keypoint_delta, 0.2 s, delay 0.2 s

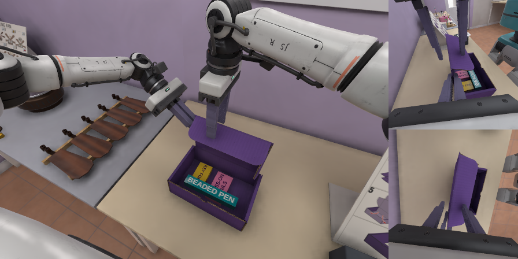R 60 344 352, 1 100 0, -47 0 -88, 55. L 16 397 386, 69 58 -44, -54 1 -84, 6. Base. Camera 566, 0 71 70, 100 0 0

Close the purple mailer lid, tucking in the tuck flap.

R477520458512490525513507526 L479507460523501540515491529 B500500500
